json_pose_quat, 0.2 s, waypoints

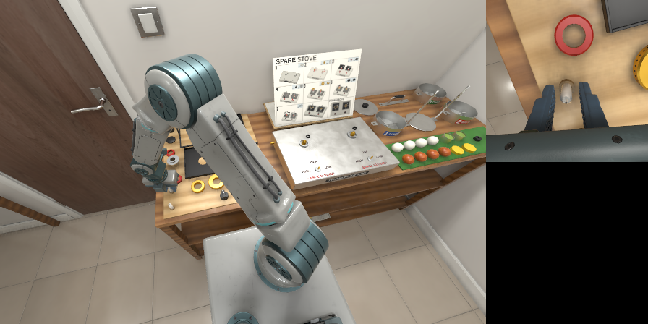R 415 336 38, 10 -2 -100, -19 -98 0, 26. Base. Head -14 54. Camera -5 133 728, 57 -14 -81, -24 -97 0
{"arm": {"position": [0.415, 0.336, 0.038], "rotation": [0.005, 0.994, -0.097, 0.048], "gripper": 0.026}, "base": [0.000, 0.000, 0.000], "head": [-0.237, 0.948]}

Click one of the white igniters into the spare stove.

{"arm": {"rotation": [0.002, 0.994, -0.102, 0.050]}, "base": [0.000, 0.000, -0.001]}
